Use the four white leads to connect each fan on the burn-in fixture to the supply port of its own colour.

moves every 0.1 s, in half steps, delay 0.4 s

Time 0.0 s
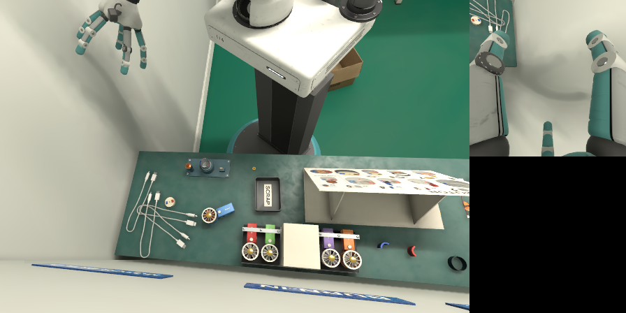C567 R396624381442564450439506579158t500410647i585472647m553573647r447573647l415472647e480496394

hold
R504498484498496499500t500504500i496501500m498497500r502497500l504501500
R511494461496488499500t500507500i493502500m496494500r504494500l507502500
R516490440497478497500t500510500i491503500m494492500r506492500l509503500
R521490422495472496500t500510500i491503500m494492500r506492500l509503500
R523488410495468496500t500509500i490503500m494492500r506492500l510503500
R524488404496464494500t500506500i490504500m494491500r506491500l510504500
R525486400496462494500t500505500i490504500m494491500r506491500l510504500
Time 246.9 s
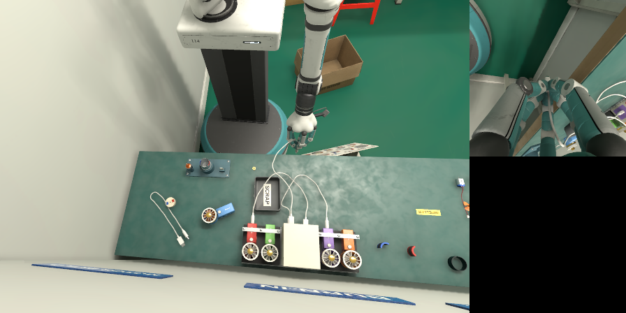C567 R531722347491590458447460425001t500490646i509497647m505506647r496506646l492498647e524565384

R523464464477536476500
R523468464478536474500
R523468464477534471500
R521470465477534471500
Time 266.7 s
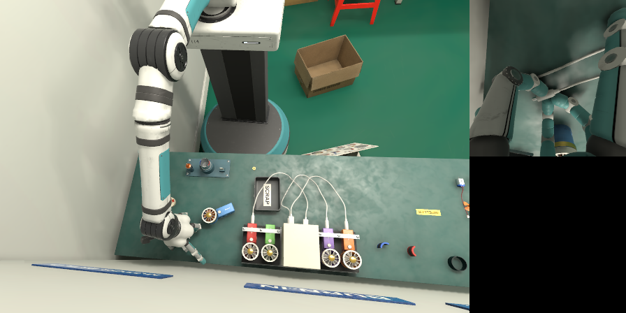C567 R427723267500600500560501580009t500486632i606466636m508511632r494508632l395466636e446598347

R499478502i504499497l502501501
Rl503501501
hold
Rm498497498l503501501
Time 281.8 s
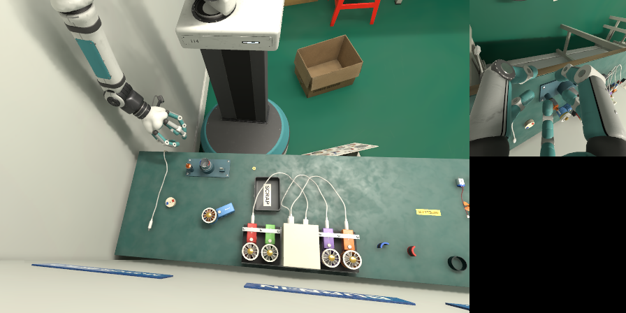C567 R419706358551582474536451421047t500466646i528491647m518525647r483524647l471491646e407557391

R507526559503532493500t500503499i497501499m499498499r501498499l502501499
R499532549504532495500t500500501i502499501m501502501r499502501l498499501
R485544522504524501500t500499501r499501501l498499501
R468552494501516509500t500501500i499500500m499499500r501498500l502501500
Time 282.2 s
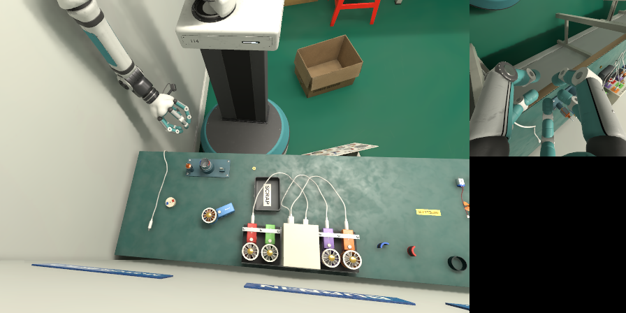C567 R421711371551578464514451414036t500469645i522493644m514519645r486519644l478493644e400561399

R459554473498506514500t500502501i502499501m501502501r499502501l498500501
R457550463500500517500t500502500
R458548459500500517500l497499501
R459546462498500516500r499501500
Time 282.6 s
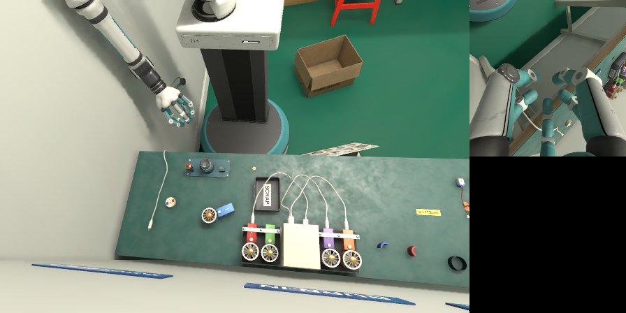C567 R420718380544577455492453412038t500470646i524492646m515521646r485521646l475492646e391568408

R462542465498500514500i501500500
R465538469499500513500
R470532473499500513500
R476526480500500511500
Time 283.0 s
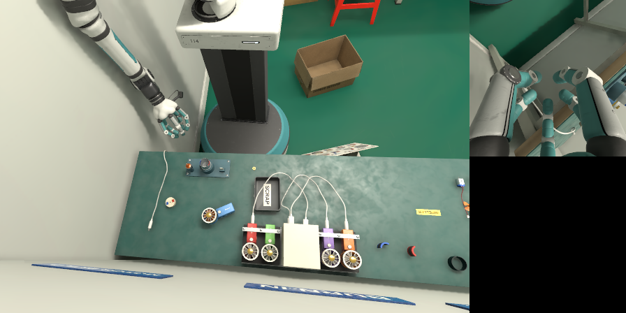C567 R410730372534581453495451413039t500472647i526491647m516522647r484522647l474492647e389577402

R481520484499500508500
R486516488500500506500
hold
R498500499
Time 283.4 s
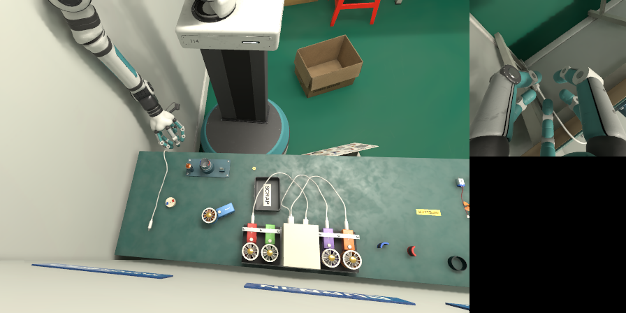C567 R402739365526584452501450413039t500472646i526491647m516522647r484522647l473492647e388585396

hold
R502498501
hold
hold
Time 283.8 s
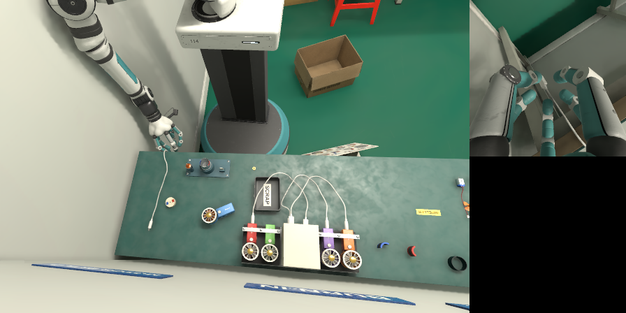C567 R399743362523585452503451413039t500472646i526491647m516522647r484522647l473492647e389588394

hold
R502500501
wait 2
R502498501
hold
R495502496501502503500
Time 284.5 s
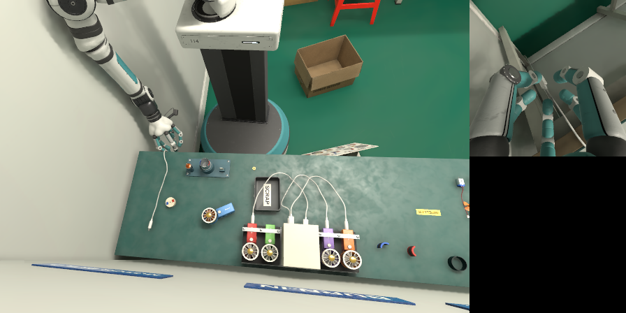C567 R399743362523585452503451413039t500472646i526491647m516522647r484522647l473492647e389588394

R486512488505504504500
R486520477509502504500
R495524465509498504500
R501526466509498506500
R503526475507498505500
R501518487506500502500
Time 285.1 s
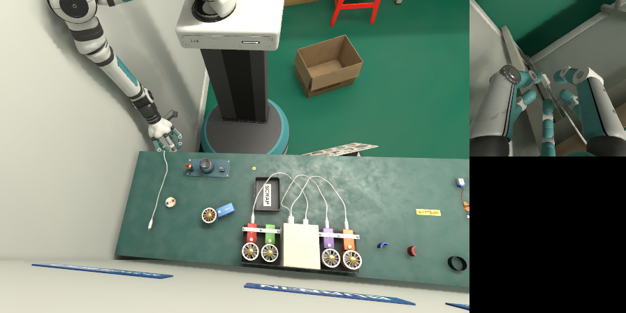C567 R397745360521586454502453412039t500472646i527491647m516522647r484522647l473492647e389589393

R501506496
R502500501500500500500
hold
hold
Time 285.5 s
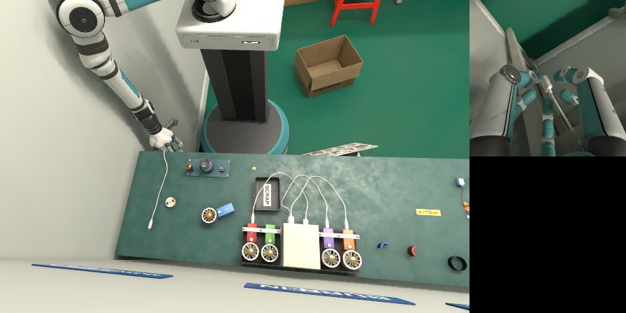C567 R397751354519590460505459409040t500472646i527491647m516522647r484522647l473492647e393593384

R501496507t500503500i497501500m498496500r502497500l504501500
R501494513t500505500i495502500m497495500r503496500l505501500
R502494512m497495500r503496500l505502500
Rt500505500i495502500m496495500r503496500l505502500
Rt500505500i495502500m496495500r503496500l505502500
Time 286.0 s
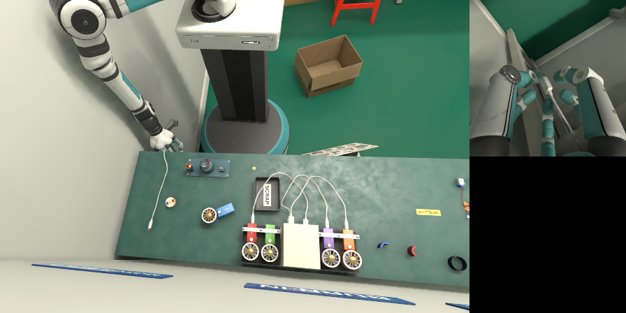C567 R397752354519590460505459409040t500472646i527491647m516522647r484522647l473492647e393594384

Rt500505500i495501500m496495500r503496500l506502500
Rt500505500i494502500m496495499r503496500l506502500
Rt500505500i494502499m496495499r503496499l506502499
Rt500505500i494502499m496495499r503495499l506502499
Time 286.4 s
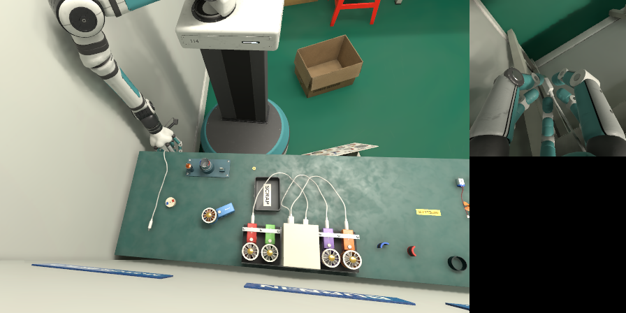C567 R397751355519590460505459409029t500477646i522493647m513517647r487518647l478493647e392593385

Rt500505500i495502500m497496500r503496500l506502500
Rt500505500i499500500m497496500r500501500l505501500
Rt500500499m500500499r500501500l505502500
Rt500503498i494502497m497495497r504495497l505501497
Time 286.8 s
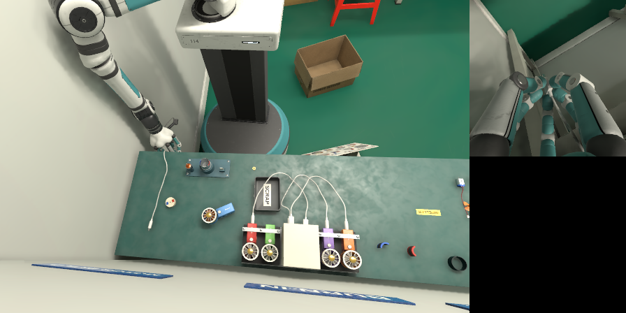C567 R397751355519590460505459409016t500484647i516495647m508512647r490514647l485495647e392593385

Rt500506496i490503494m494491493r506491495l509503494
Rt500509495i486505492m491488492r509488493l512504491
Rr507490493
hold
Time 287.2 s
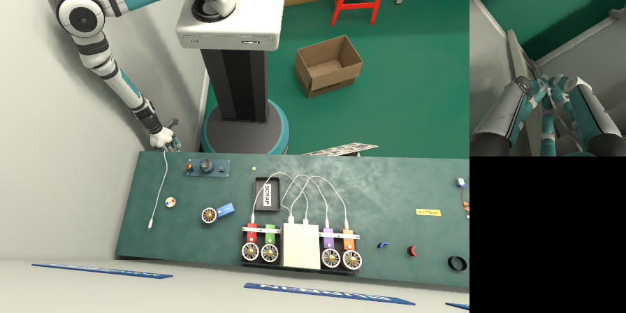C567 R397751355519590460505459409012t500487647i514496647m507510648r491513647l489497648e392593385

Rm493489492
Rr507491494
hold
hold
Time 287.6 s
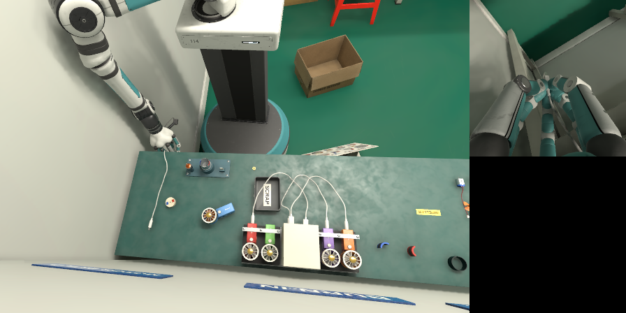C567 R397751355519590460505459409007t500488646i512496646m506509647r492510646l490497646e392593385

Rt500507497i489504494m494491494r506492495l510504494
Rt500502499i495502497m498496497r503497498l504502497
Rt500497500i501500499m502502499r500502500l497499499
Rt500496500i503499500m504504500r498503501l495499500
Rt500496500i503499500m504504500r498503501l495499500
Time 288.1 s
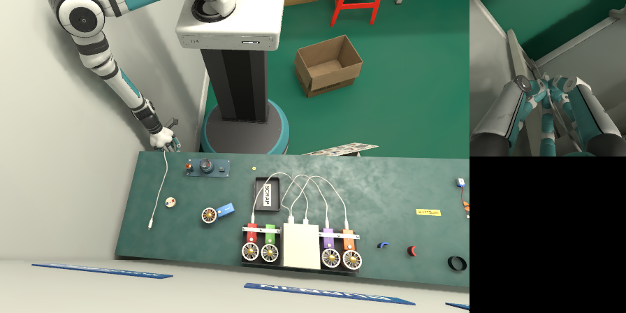C567 R397751355519590460505459409007t500488646i512496646m506508647r492509646l490497646e392593385

Rt500498501r498503501
R500496500m501501500r499501500
R500494500
R500492500r501500500
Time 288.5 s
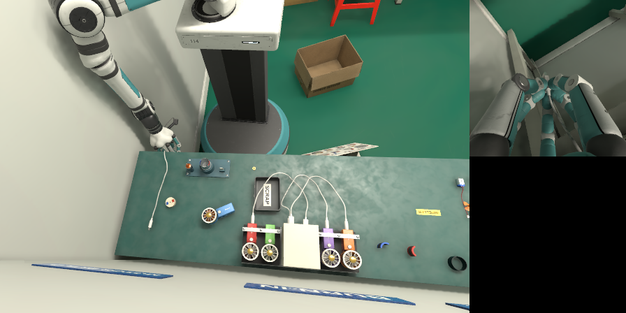C567 R397751355519590460505459409014t500484646i514495646m509512646r491512646l486496646e392593385

R500492500
R500494500
R500496500
hold
